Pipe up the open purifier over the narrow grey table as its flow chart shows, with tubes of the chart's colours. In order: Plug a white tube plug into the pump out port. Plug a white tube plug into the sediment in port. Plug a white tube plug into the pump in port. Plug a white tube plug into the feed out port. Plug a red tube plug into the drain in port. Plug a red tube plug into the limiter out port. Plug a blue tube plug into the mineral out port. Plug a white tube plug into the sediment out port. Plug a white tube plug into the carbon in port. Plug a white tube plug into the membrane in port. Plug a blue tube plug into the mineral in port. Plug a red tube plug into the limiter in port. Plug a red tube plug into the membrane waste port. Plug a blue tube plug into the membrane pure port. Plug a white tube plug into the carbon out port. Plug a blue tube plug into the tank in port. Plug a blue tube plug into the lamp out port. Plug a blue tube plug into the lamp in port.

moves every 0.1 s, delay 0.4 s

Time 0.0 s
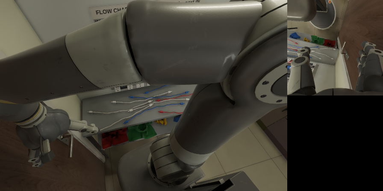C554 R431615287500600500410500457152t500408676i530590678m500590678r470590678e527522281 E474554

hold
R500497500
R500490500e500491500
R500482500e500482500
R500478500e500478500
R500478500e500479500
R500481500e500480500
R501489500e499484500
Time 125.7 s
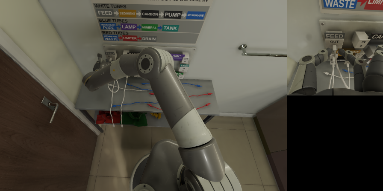C560 R437675419511542590599500488020t500477676i530624657m500520678r470624658e504586330 E522560

R548515484489510500500e523487500
R549518486490510501500e524489501
R550517487490511501500e526490502
R551517487489511502500e527493502
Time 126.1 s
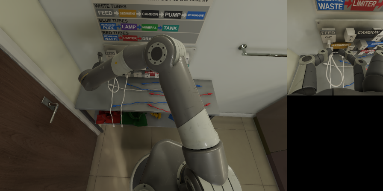C560 R444667404514553583599500483020t500477676i530624658m500520678r470624657e512573328 E522560

R551518489489511502500e530493501
R552517492490511502500e531496502
R552517493490511503500
R552518494489510503500
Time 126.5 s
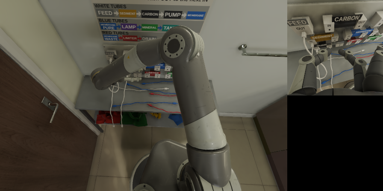C560 R465674397524565572595498469020t500477676i530624658m500520678r470624657e523568328 E522560

R551517496489510504500e535501501
R551517497490511504500e538504501
R552518498490511504500e538506500
R552518499490511505500e538507499
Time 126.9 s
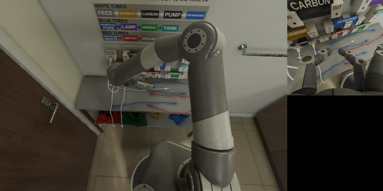C560 R485681393531575559590497457020t500477676i530624658m500520678r470624657e537565328 E522560

R552517500491511506500e539508498
R552517500491510506500e539510496
R552518499491510506500e539512495
R552519498492510506500e539514494
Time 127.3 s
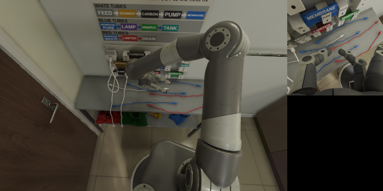C560 R511690391534586538581494442020t500477676i530624658m500520678r470624657e553566328 E522560

R552519498494510506500e538514492
R551520496494510506500e538515490
R551519494495509506500e538516488
R551520492496508507500
